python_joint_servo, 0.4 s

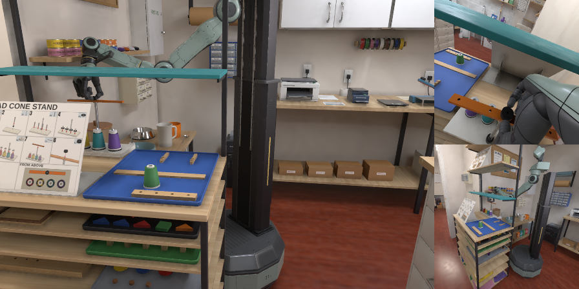R joints 28 42 73 41 -107 -46, 681 -151 1076, -17 20 -97, 78 63 0, 17, tips 22 31 128, 23 82 130, 8 52 90, -13 48 80. Torso joints 741. Base. Camera 1096 1293 1327, -57 -76 -31, -80 60 0
arm.servo_j([0.481, 0.737, 1.279, 0.723, -1.865, -0.801])
arm.gripper.move(0.017)
arm.move_thumb(0.022, 0.031, 0.128)
arm.move_index(0.023, 0.082, 0.130)
arm.move_middle(0.008, 0.052, 0.090)
arm.move_ring(-0.013, 0.048, 0.080)
torso.move(0.741)
base.move(0.000, 0.000, 0.000)

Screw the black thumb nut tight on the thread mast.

arm.servo_j([0.481, 0.736, 1.282, 0.724, -1.864, -0.796])
arm.gripper.move(0.013)
arm.move_thumb(0.022, 0.034, 0.129)
arm.move_index(0.023, 0.079, 0.131)
arm.move_middle(0.008, 0.052, 0.089)
arm.move_ring(-0.013, 0.048, 0.079)
